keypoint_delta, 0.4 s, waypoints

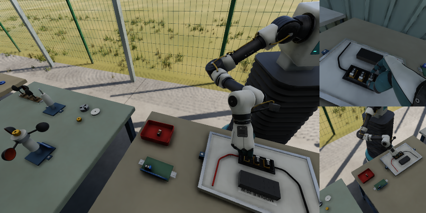R 326 571 312, 39 92 -9, -40 8 -91, 12, tips 15 28 124, 15 65 125, 6 45 63, -10 43 56, -22 42 51. Base. Camera 1442, -5 68 73, 100 7 0

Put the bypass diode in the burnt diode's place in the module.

R500506500494502489504500511t501514496i502487496m500500500r500499501l501499501 B500500500
